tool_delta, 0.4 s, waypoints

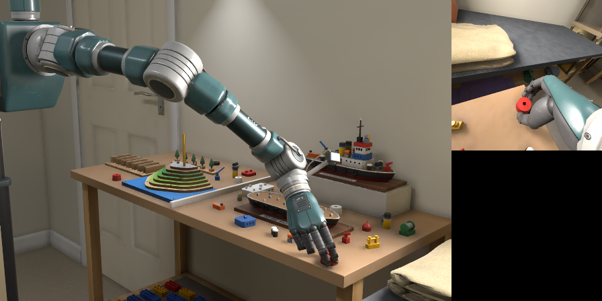R 216 460 1082, 37 93 -2, -4 -1 -100, 35, tips 15 20 124, 24 70 126, 7 71 126, -10 40 66, -21 39 59. Base. Camera 1279, 0 21 98, 100 0 0

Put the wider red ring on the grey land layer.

R500500500500500500481t500508499i500494500m499494499r500500499l500500499 B500500500
